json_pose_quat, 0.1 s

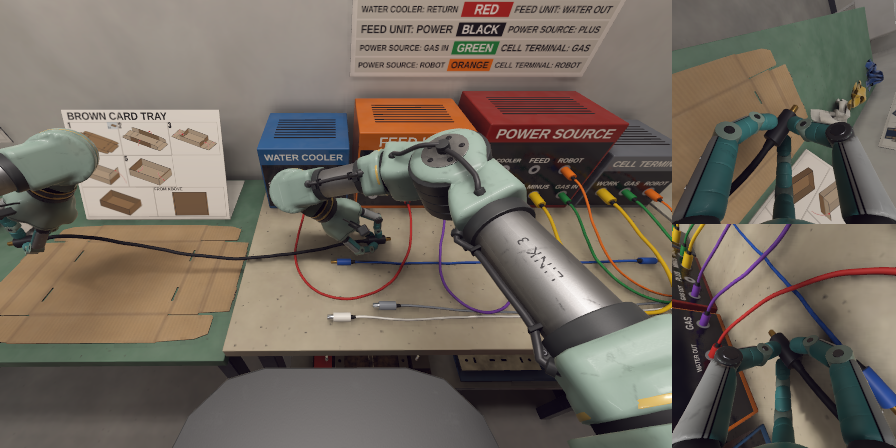R 553 -86 40, 13 -70 -70, -13 69 -72, 15, tips 0 -12 144, 16 7 146, -15 7 146. L 475 595 127, -8 71 -70, -8 70 71, 16, tips 0 13 145, 16 -8 146, -15 -9 146. Base. Head 0 45. Camera 108 3 529, 71 0 -71, 0 -100 0
{"right": {"position": [0.553, -0.086, 0.040], "rotation": [0.034, -0.086, 0.917, -0.387], "gripper": 0.015, "thumb": [0.000, -0.012, 0.144], "index": [0.016, 0.007, 0.146], "middle": [-0.015, 0.007, 0.146]}, "left": {"position": [0.475, 0.595, 0.127], "rotation": [0.021, 0.054, -0.921, -0.386], "gripper": 0.016, "thumb": [0.000, 0.013, 0.145], "index": [0.016, -0.008, 0.146], "middle": [-0.015, -0.009, 0.146]}, "base": [0.000, 0.000, 0.000], "head": [-0.001, 0.780]}

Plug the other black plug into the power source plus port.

{"right": {"position": [0.552, -0.085, 0.069], "rotation": [0.039, -0.098, 0.916, -0.387], "gripper": 0.000, "thumb": [0.000, -0.008, 0.142], "index": [-0.003, 0.002, 0.136], "middle": [0.003, 0.002, 0.136]}, "left": {"position": [0.474, 0.593, 0.127], "rotation": [0.015, 0.037, -0.922, -0.385], "gripper": 0.001, "thumb": [0.000, 0.012, 0.145], "index": [-0.005, -0.004, 0.135], "middle": [0.004, -0.004, 0.137]}}
